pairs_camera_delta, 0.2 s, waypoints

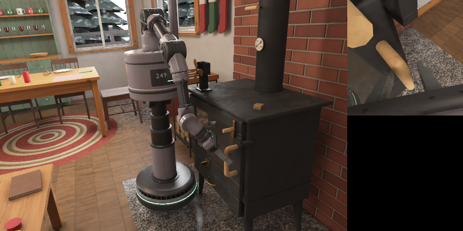R 254 198 1131, 73 67 14, -15 36 -92, 50. Camera 1249, -7 -94 -35

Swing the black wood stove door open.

position x=+0 y=+0 z=+0 rotation rx=+0.0 ry=-0.2 rz=+0.0 grip=-32
